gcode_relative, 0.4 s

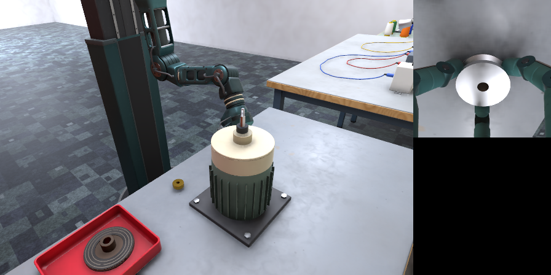R 434 -54 738, 0 0 -100, -88 48 0, 48, tips 0 -32 153, 28 16 152, -29 16 152. Base. Camera 774 -670 1224, -51 68 -53, 82 57 -5

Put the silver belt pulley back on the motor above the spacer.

G91 G1 X-0.1 Y-0.1 Z12.8 A0.0 B0.0 C0.0 S32.1
M100 (thumb) 0.0 4.5 -1.9
M100 (index) -5.7 -3.4 -2.5
M100 (middle) 6.6 -3.3 -2.5
